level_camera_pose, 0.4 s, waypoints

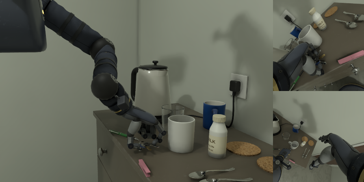R 63 -184 622, 0 100 0, 93 0 36, 96, tips 15 -12 123, 21 106 124, 4 106 125, -13 107 122, -28 104 102. L 31 312 723, 7 100 2, -94 7 -35, 24, tips 16 -19 107, 17 -73 108, 6 -44 67, -10 -41 59, -21 -40 54. Camera 1277, 0 19 98, 100 0 0
R516454406500600500593500536096t500500500i500500500m500500500r500500500l500500500 L508578431507600502406507465024t500500500i500500500m500500500r500500500l500500500

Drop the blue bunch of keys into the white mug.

R515454405500600500593500536096 L508563431508600497407507465009t500496498i501505498m500499497r500499498l500499498
